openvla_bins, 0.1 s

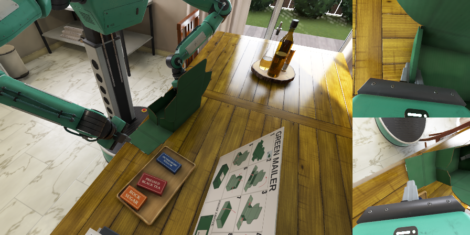R -198 87 773, 29 33 90, 52 -84 14, 0. L 64 -107 1048, 35 83 43, -60 55 -58, 9. Base. Camera 688, 1 -71 -70

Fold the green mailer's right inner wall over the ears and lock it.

128 135 137 134 133 125 0 129 128 128 122 125 132 0 128 128 128
